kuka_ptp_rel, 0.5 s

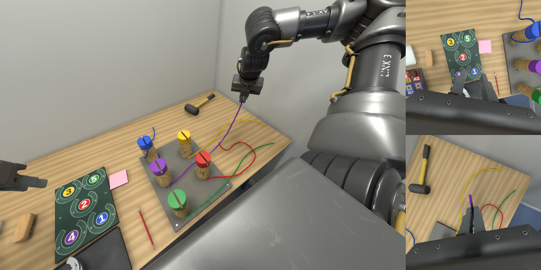R joints 142 56 -136 121 -82 2 15, 463 -481 1081, 24 -28 -93, -76 -65 0, 4. L joints 129 43 -111 130 -70 10 -24, 466 249 1089, 26 -10 -96, -36 -93 0, 32. Torso joints 733. Base. Camera 117 -43 1428, 56 -36 -74, -54 -84 0

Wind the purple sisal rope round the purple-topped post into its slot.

R: PTP_REL {A1 5.99, A2 -8.87, A3 7.40, A4 -0.15, A5 2.49, A6 12.67, A7 -11.65}
R: GRIP(0.5)
L: PTP_REL {A1 0.02, A2 0.00, A3 0.01, A4 -0.06, A5 -0.01, A6 0.06, A7 -0.05}
